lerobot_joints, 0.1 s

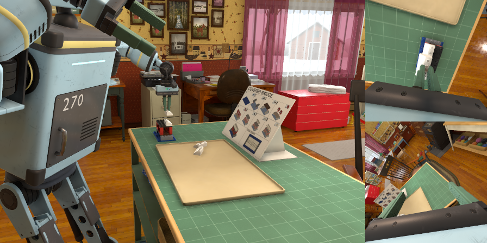R joints 91 59 -27 125 81 -87 -122, 457 -255 511, 74 40 -54, 20 -90 -39, 110. L joints 84 126 -92 113 -84 66 -72, 141 635 157, 0 -2 -100, -84 -54 1, 9. Torso joints 480. Base. Camera 692 -797 501, -30 92 -26, 95 31 0
{"right_j1.pos": 91.2, "right_j2.pos": 59.3, "right_j3.pos": -27.1, "right_j4.pos": 125.4, "right_j5.pos": 81.0, "right_j6.pos": -87.1, "right_j7.pos": -121.9, "right_grip.pos": 100, "left_j1.pos": 83.7, "left_j2.pos": 126.1, "left_j3.pos": -92.0, "left_j4.pos": 112.7, "left_j5.pos": -84.0, "left_j6.pos": 66.4, "left_j7.pos": -72.3, "left_grip.pos": 8, "t1.pos": 480.5, "forward.pos": 0.0, "left.pos": 0.0, "turn_left.pos": 0.0}

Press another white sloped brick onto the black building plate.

{"right_j1.pos": 91.1, "right_j2.pos": 59.3, "right_j3.pos": -27.2, "right_j4.pos": 125.4, "right_j5.pos": 81.0, "right_j6.pos": -87.0, "right_j7.pos": -122.0, "right_grip.pos": 100, "left_j1.pos": 84.2, "left_j2.pos": 126.2, "left_j3.pos": -95.6, "left_j4.pos": 107.7, "left_j5.pos": -83.4, "left_j6.pos": 64.6, "left_j7.pos": -78.8, "left_grip.pos": 0, "t1.pos": 480.5, "forward.pos": 0.0, "left.pos": 0.0, "turn_left.pos": 0.0}
